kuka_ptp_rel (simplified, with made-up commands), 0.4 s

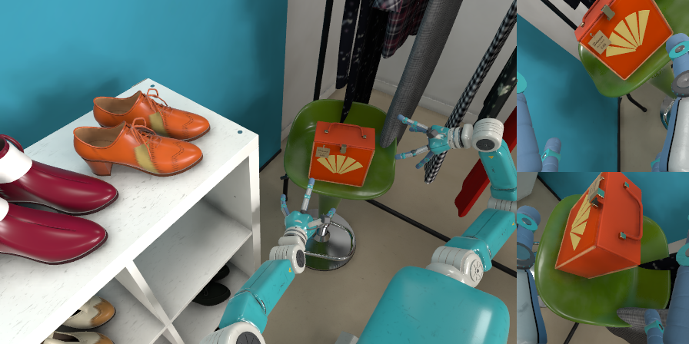R joints -24 75 100 118 -77 87 -80, 354 -533 168, 84 7 -54, 9 -100 0, 126, tips 0 -72 123, 92 0 112, 0 73 123, -96 0 108. L joints 147 36 -108 105 -20 -19 -121, 489 -187 106, 30 -93 -21, -95 -31 0, 126, tips 0 73 123, 94 0 111, 0 -73 123, -90 0 114. Torso joints 88. Camera 237 348 898, 42 -52 -75, -79 -62 -1

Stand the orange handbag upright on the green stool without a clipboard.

END
